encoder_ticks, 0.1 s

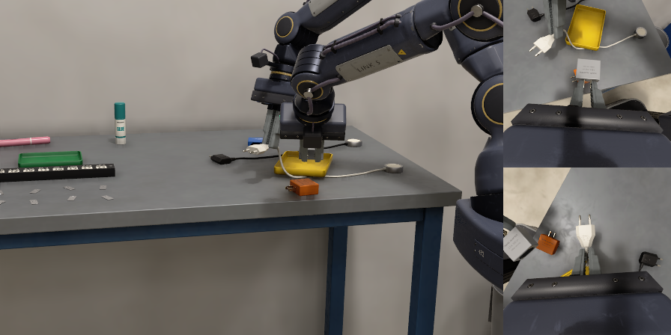R joints 43 18 -11 93 14 53 84, 370 -527 927, 29 18 -94, 54 -84 0, 6. L joints -53 71 -1 60 32 49 102, 347 -377 938, -25 -59 -77, -92 38 1, 13. Torso joints 494. Camera 918 950 1304, -31 -91 -26, -95 32 2
2543,2253,1927,3103,2210,2652,3007,6,1447,2854,2035,2728,2408,2604,3206,13,494

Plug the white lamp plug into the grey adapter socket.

2572,2265,1938,3067,2201,2714,2898,0,1454,2870,2021,2693,2408,2604,3228,0,494
